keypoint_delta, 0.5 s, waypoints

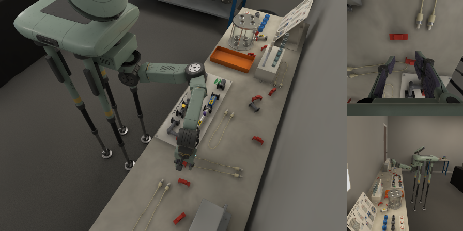R 44 968 422, -1 100 0, -92 -1 39, 48. Base. Camera 1080, 0 81 59, 100 1 0

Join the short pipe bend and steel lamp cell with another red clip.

R499520450502498498501500496
